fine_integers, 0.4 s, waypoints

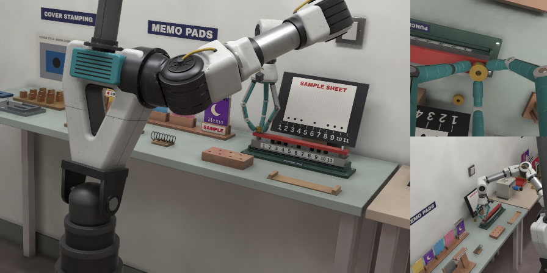R 615 -141 86, 0 0 -100, 28 96 0, 25, tips 0 -19 199, 17 9 199, -17 9 199. Base. Camera -949 -852 530, 83 48 -27, 52 -85 7
61464,-14105,8636,-4420,-31098,-11,2490,0,-1854,19852,1666,895,19895,-1705,859,19908,0,0,0

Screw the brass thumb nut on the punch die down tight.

61469,-14141,8651,11556,-29194,-48,3646,0,-2517,19947,2066,1195,19895,-2105,1159,19908,-4,-13,0
